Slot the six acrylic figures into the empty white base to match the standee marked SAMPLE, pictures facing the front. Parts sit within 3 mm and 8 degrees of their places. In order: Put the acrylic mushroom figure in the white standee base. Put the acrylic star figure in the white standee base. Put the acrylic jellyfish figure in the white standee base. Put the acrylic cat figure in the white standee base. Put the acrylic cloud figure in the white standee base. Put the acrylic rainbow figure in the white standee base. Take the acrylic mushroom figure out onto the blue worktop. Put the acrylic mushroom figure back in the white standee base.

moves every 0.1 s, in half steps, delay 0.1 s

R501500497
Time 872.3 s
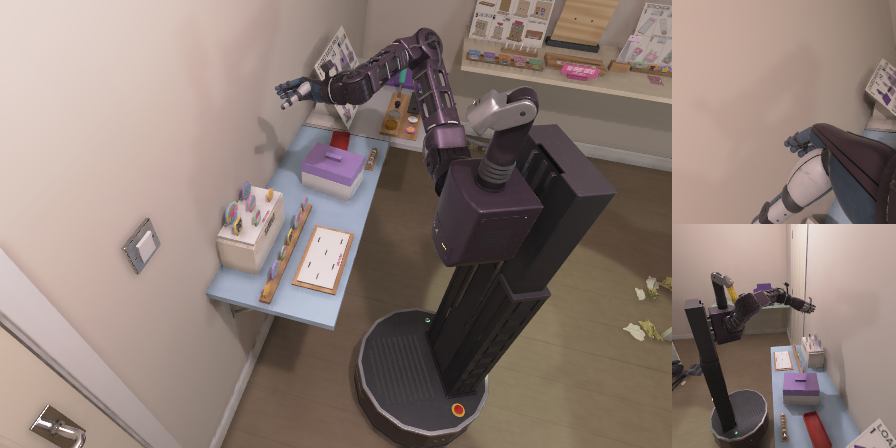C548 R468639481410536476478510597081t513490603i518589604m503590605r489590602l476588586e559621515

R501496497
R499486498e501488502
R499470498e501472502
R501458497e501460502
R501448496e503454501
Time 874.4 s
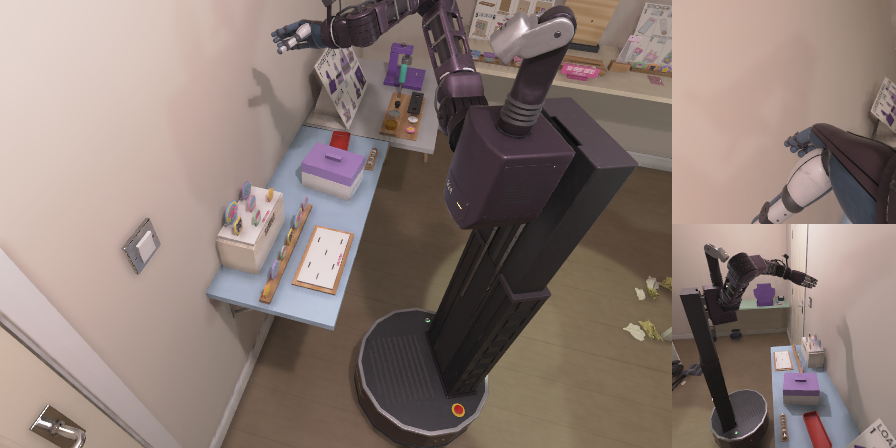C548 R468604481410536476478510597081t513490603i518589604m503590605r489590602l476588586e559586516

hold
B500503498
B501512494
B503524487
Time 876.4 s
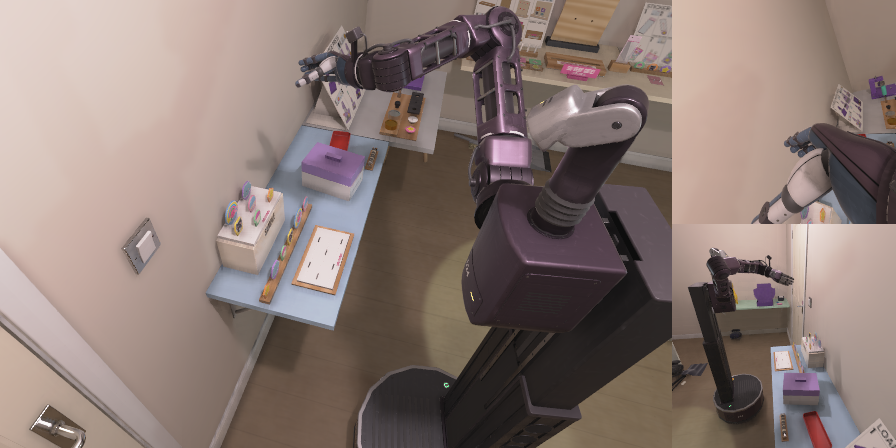C548 R483604447407536498502511599081t513490603i518589604m503590605r489590602l476588586e580586457

hold
hold
hold
hold
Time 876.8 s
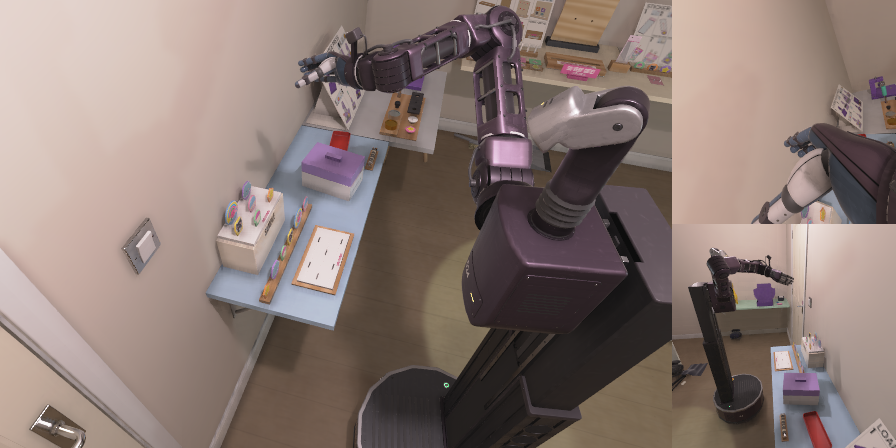C548 R483604446407536498502510599081t513490603i518589604m503590605r489590602l476588586e580586457

hold
hold
hold
hold
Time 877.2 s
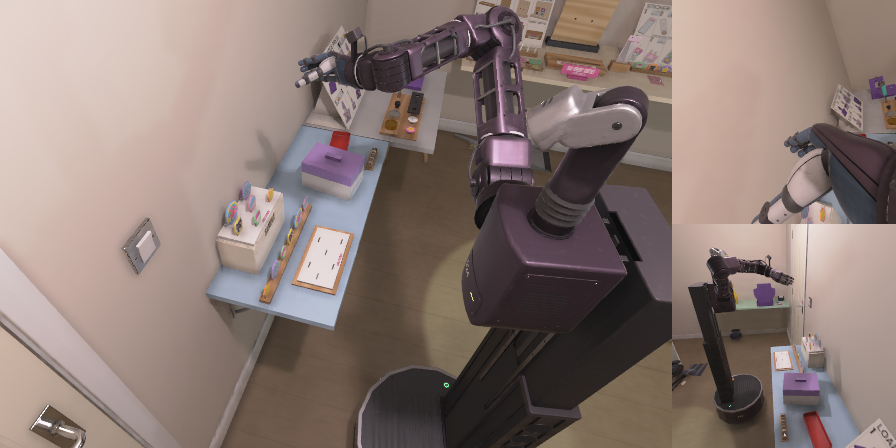C548 R483604446407536498502510599081t513490603i518589604m503590605r489590602l476588586e580586457

Ri501500500r500487501l500496502
Ri502500500m501500500r500463494l502476506
Rm502500500r502448471l505451493
Rr502461456l506451469
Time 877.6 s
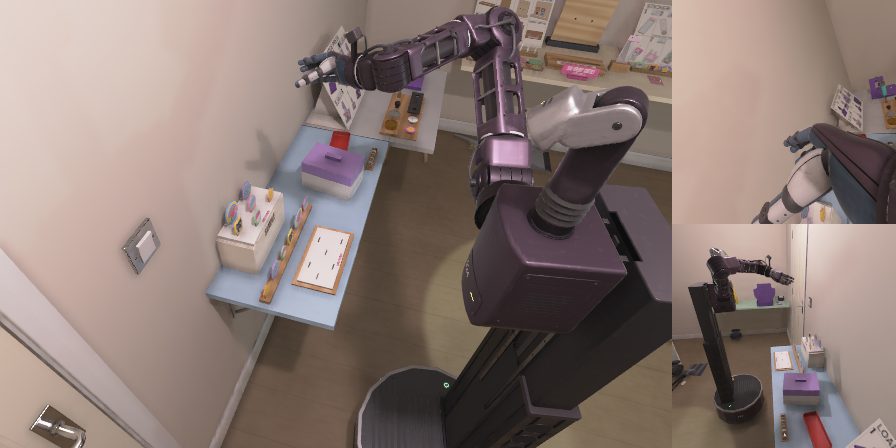C548 R483604446407536498502510599081t513490603i519589604m504590605r489562600l477571591e580586457

Rr502485465l504474462
Rr501497485l501495473
Rr500500497
Rr500500496l500500496
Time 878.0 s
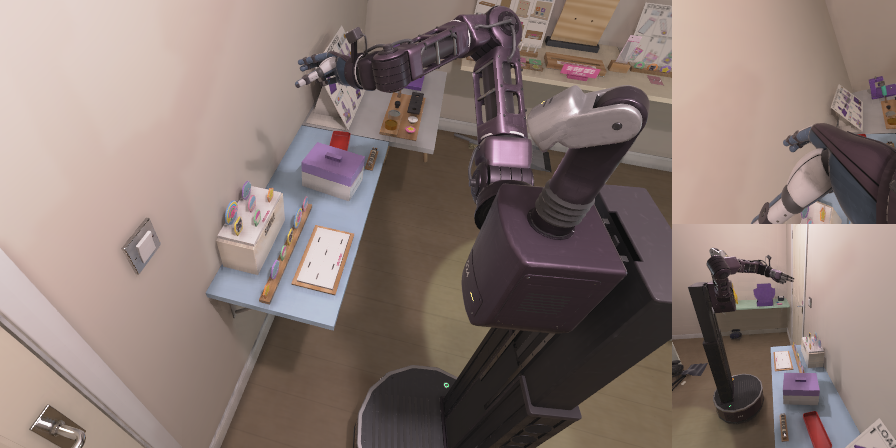C548 R483604446407536498502510599081t513489603i520589604m505590605r492534560l482533553e580586457

R499502498r500500496l500500498
R499506498502496496500r500500498
R498516497505492492500r500500499e499522514
R496526498509488488500e496534521
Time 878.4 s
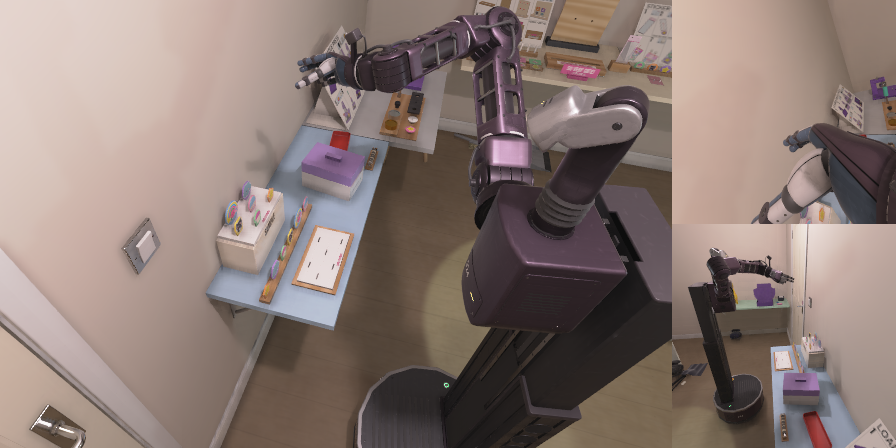C548 R483605446407538497500509600081t513489603i520589604m505590605r492534556l482533550e580586458

R496536500511482484500e495546526
R496544500515478479500e498556532
R497552499519474477500e499568533
R500560500523470476500e499582533
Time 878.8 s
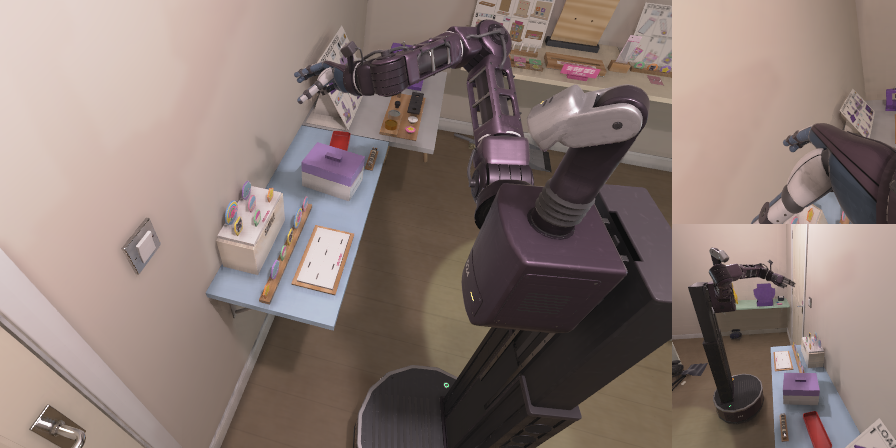C548 R482613446414549489488501599081t513489603i520589604m505590605r492534556l482533550e579595462

R501568502525466475500e504592533
R505574501528464476500e506602529
R508578502530462477500e510612524
R512580504533460477500
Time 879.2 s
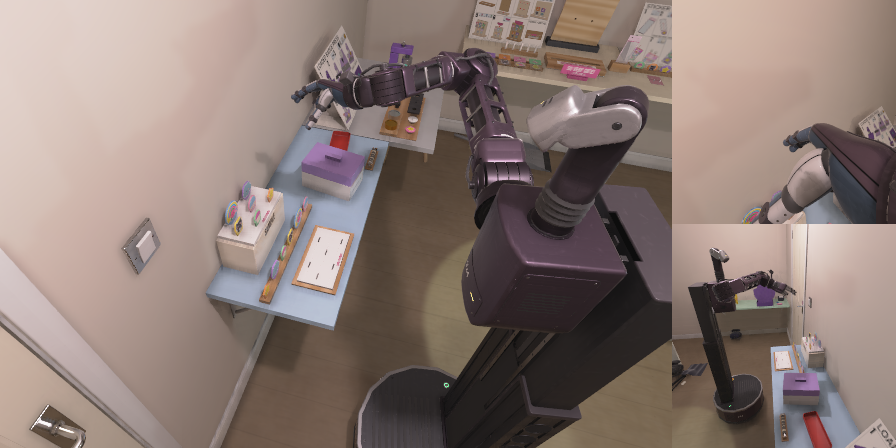C548 R484628447427566480464488592081t513489603i520589604m505590605r492534556l482533550e579612469

R519584507537460480500
R524586509538462481500e526632496
R528588511541464482500
R532588513543466483500e538622474
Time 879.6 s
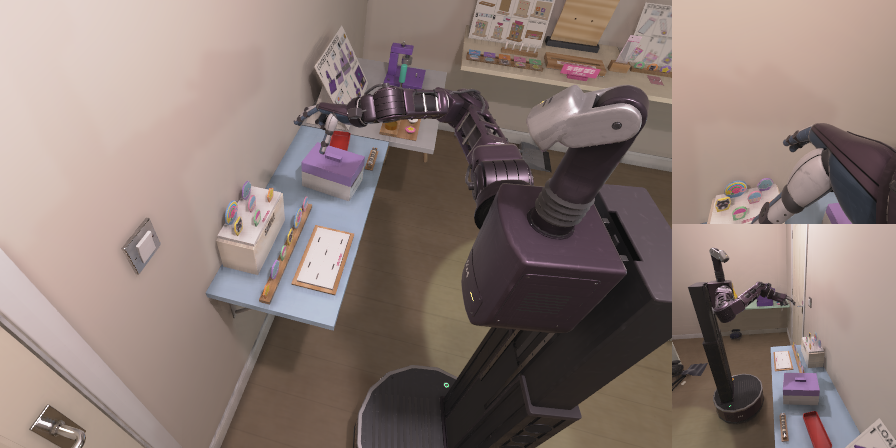C548 R488646449443580481438474574081t513489603i520589604m505590605r492534556l482533550e583637471

R536586513543468486500e541622463
R541586513543470486500e546616453
R544584515544474485500e548604445
R547580516544478485500e549594437
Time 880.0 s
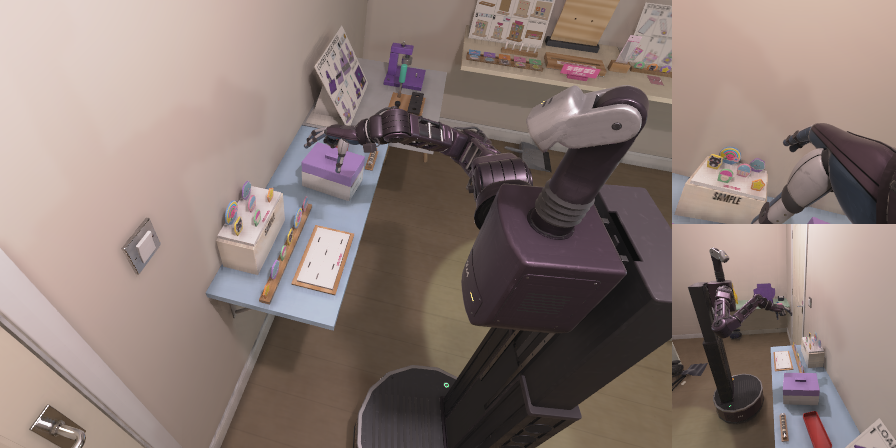C548 R496664453455589496421462548081t513489603i520589604m505590605r492534556l482533550e591661464

R548576513542480484500e546582434
R548572513540482485500e545572432
R547564511537484484500e542560434
R546558510533488485500e537550438
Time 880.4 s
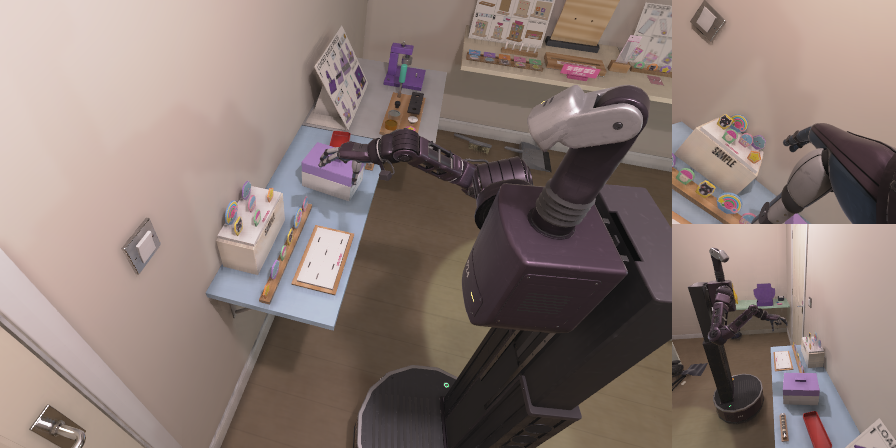C548 R506679456464592516412460526081t513489603i520589604m505590605r492534556l482533550e601679450

R542550507528490485500e533538442
R536542506524492485500e527530448
R530534503520492487500e521522457
R522526501515494491500e515516467
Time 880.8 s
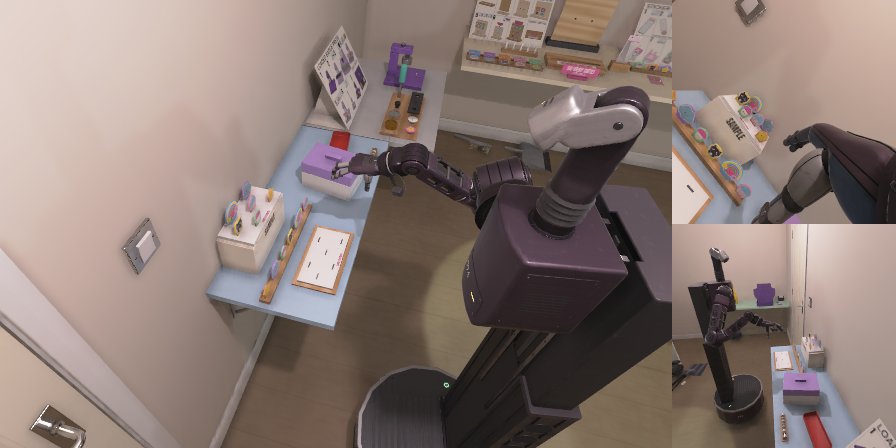C548 R515689459471590531407466512081t513489603i520589604m505590605r492534556l482533550e608687438

R514516501510498494500e511510479
R507508500e505504490
R502502499e502502499
Re499500503
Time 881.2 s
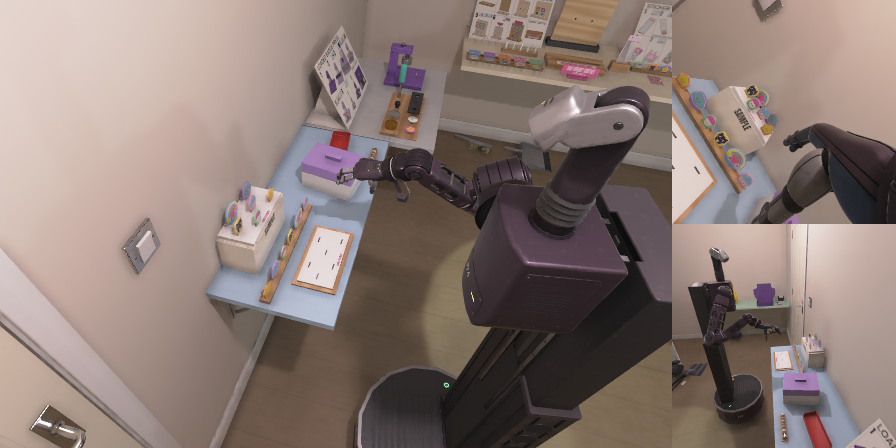C548 R518692459474589536405469509081t513489603i520589604m505590605r492534556l482533550e610690433

hold
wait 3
R498498497
R497498495
hold
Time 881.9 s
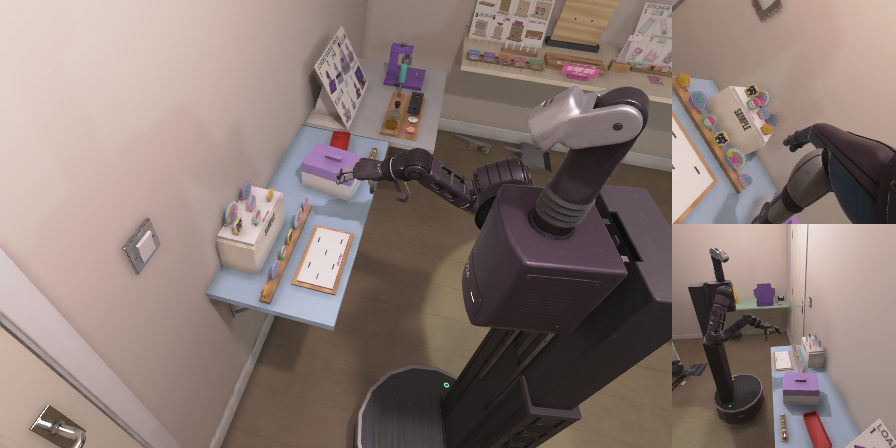C548 R518692459474589536405469509081t513489603i520589604m505590605r492534556l482533550e610690433

hold
R499500498
hold
R494504494502500499500t500510501i500487501m500489500
R484514489504500495500t500512501i500485501m500488500
R468528482505502492500t500514501i500488500m500488500
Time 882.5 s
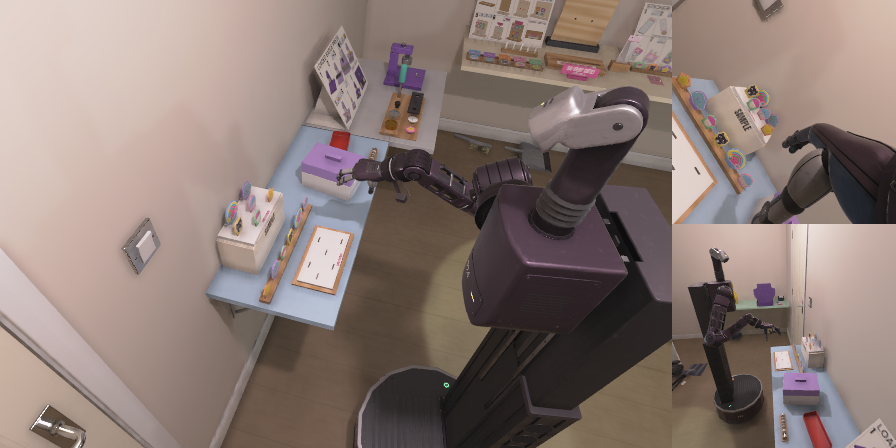C548 R517692459474589537405469509074t513495604i520581606m505583605r492534556l482533550e609690433

R449542475506504491500t500512500i500489500m500488500
R435554467507506489500t500512500i500488500m500488500
R423560463509506488500t500512500i500488500m500488500
R417566460509506488500t500511500i500488500m500488500
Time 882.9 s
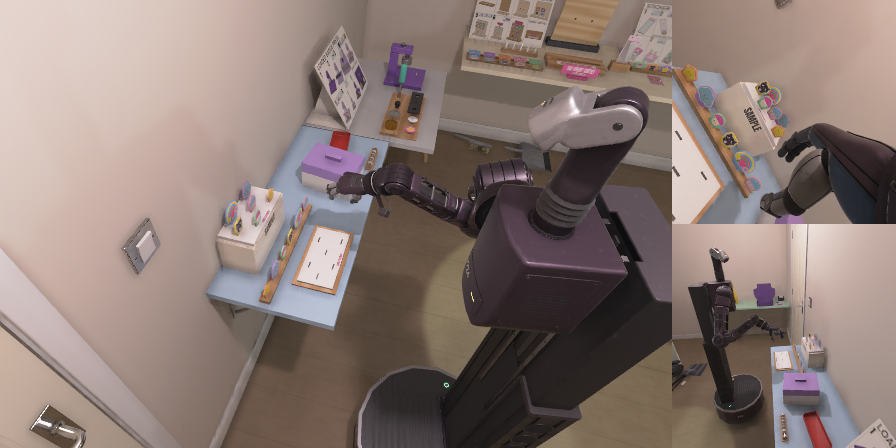C548 R509700455480589541404474510047t513509605i520567606m505570605r492534556l482533550e600695431

R412564460510504489500t500510500i500495500m500488500
R410564461510504489500t500509500i500494500m500495500
R412564463509504488500t500504500m500495500
R411566465509504488500t500500499i500499500m500499500
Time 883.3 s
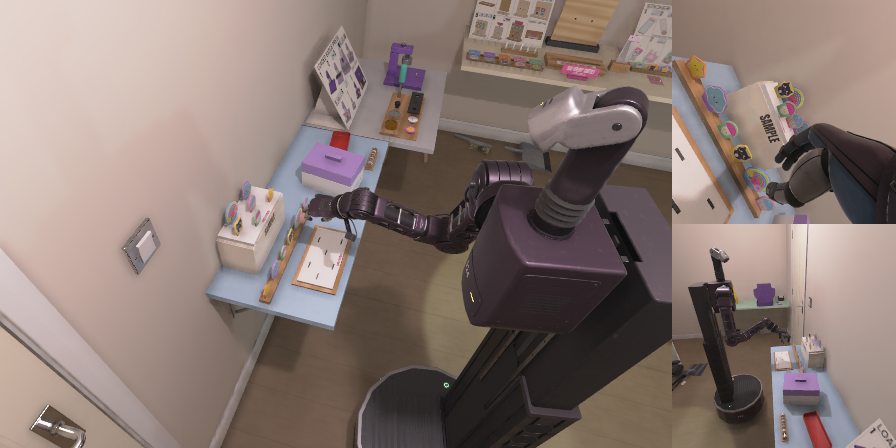C548 R489715447491587548402483513021t513523605i520556606m505556606r492534556l482533550e581701423

R411566470510504489500t500506498i500496499m500495498r500500499l500500499
R419566475510506489500t500502500i500499500m500499500r500499500l501500500
R430562482510506489500t500505499i500496499m500497499r500500499
R449552489508504490500t501511497i499494498m500494498r500500498l500500498
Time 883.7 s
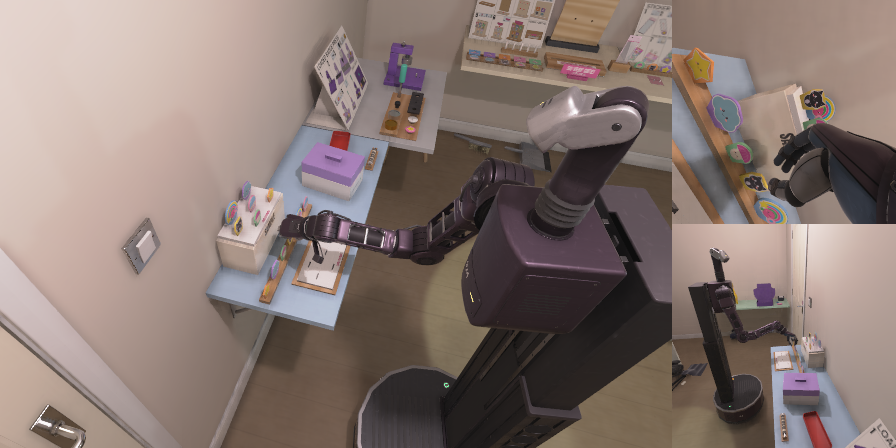C548 R472728442501584554402491516015t513526604i520553605m505553605r492533555l482533550e563702415

R467540497505502492500t500499500i500501500m500501500r500501500l500500501e458486497
R483526499502502496500r500500501l500500501e476488510
R494512501t499493502
R500502500500500500500t500497501
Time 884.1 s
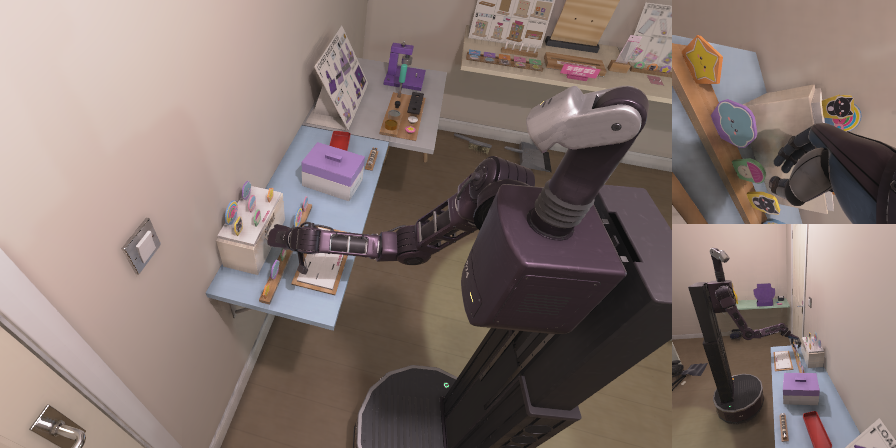C548 R466736441506582557402495517014t513527604i520553605m505553605r492534555l482533550e554700413

hold
hold
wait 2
R502500499
R504500500
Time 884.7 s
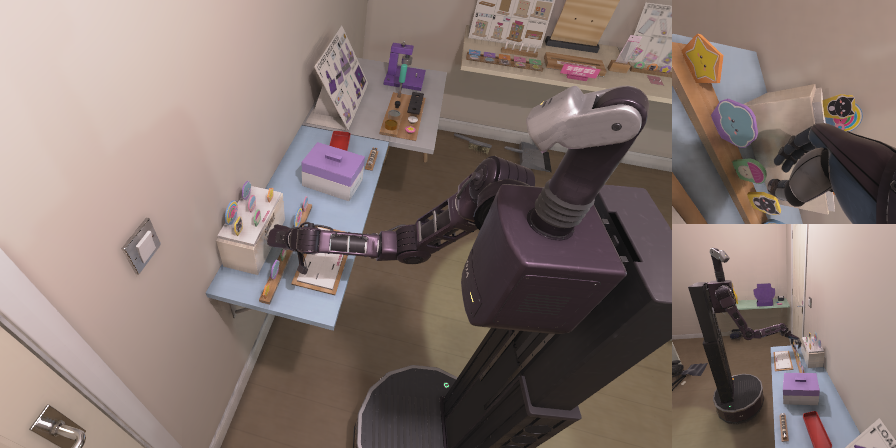C548 R466736441506582557402495517016t513525604i520553605m505554605r492534556l482533550e553700413

hold
hold
hold
R498514497
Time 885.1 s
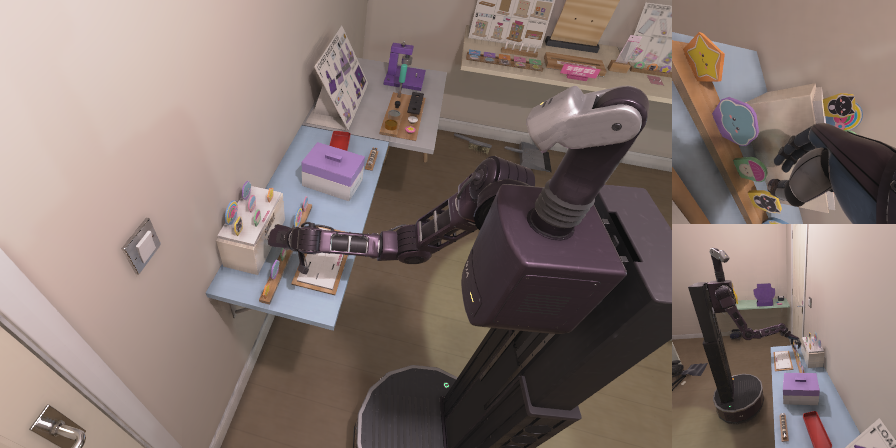C548 R466736441506582557402495517016t513525604i520553605m505554605r492534556l482533550e554700413

R495528496500502500500
R495538496
R498538497t500505500i500496500m500496500
R501530497
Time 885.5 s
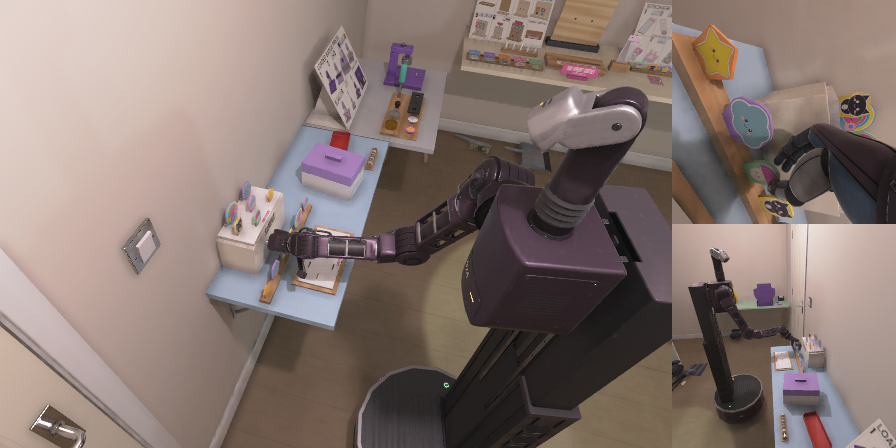C548 R465742441507582557402495518016t513525604i520553605m505554605r492534556l482533550e553700412

R502520496t500505500i500495500m500496500
R502510499501500502500t500504500i500495500m500496500
Rt500504500i500495500m500496500
Rt500504500i500495500m500496500
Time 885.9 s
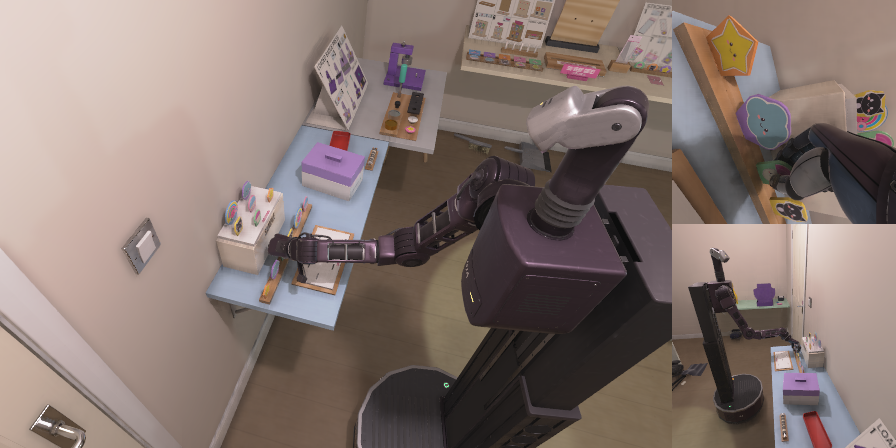C548 R466746441506582557402495518004t513531604i520547605m505548605r492534556l482533550e552700411

Rt500501500i500497500m500495500
Rt500499500i500500499m500497500
Rt501515494i498493497m500495497r500500499l500500499
Rt504529485i497487494m499490493r500500497l500500498
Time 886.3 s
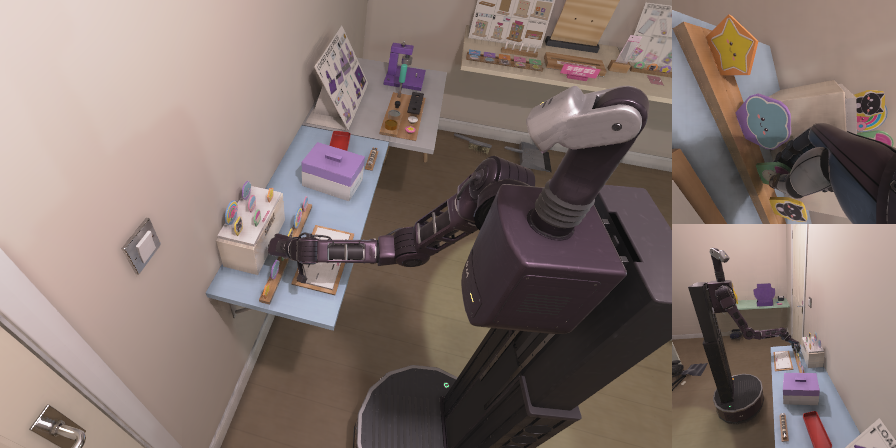C548 R466746441506582557402495518002t513530605i520545605m505544606r492534556l482533550e552700411

R501492497t505537477i495482491m498485490
R501478497t505535479l501500498
R514464496t505534480r500500498l501501498
R535454492t505533480m498484490r500500498
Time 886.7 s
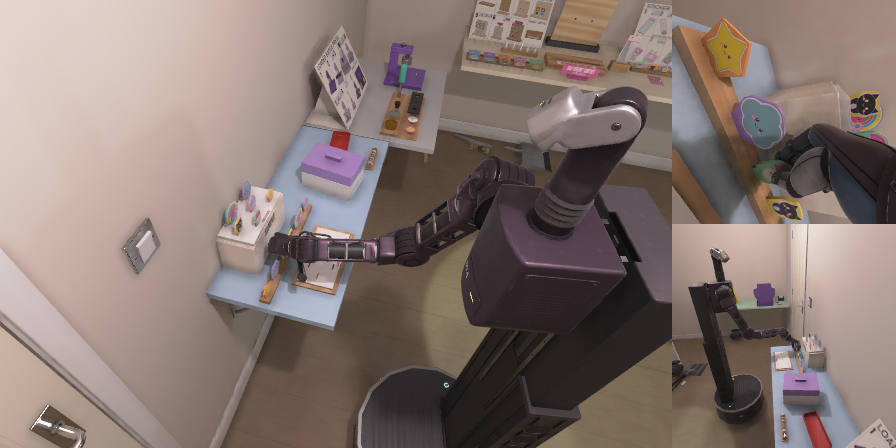C548 R466743441506582557402495518000t512534604i521544605m506545605r492534553l482533548e552700411

R563456487499500498500r500500498l500500498
R587464485495500496500
R601478485493500493500t511532480m498481488r500500498l500500498
R606492485489502490500
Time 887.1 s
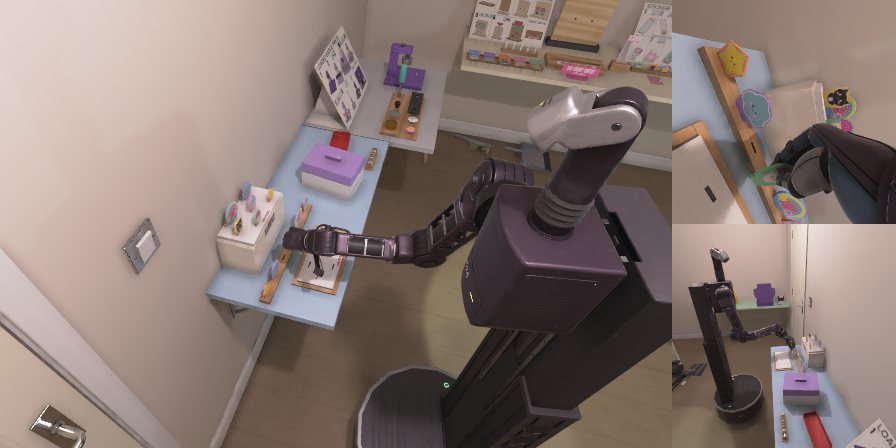C548 R480735439507583555402496518000t507536603i521541604m505547606r492534550l482533545e564703413

R598506484487502489500t513532480i495486492m498480486r500501498l500501498
R583516487485502488500e566500511
R560524491488500488500t514531481m497479486
R536526494489500490500
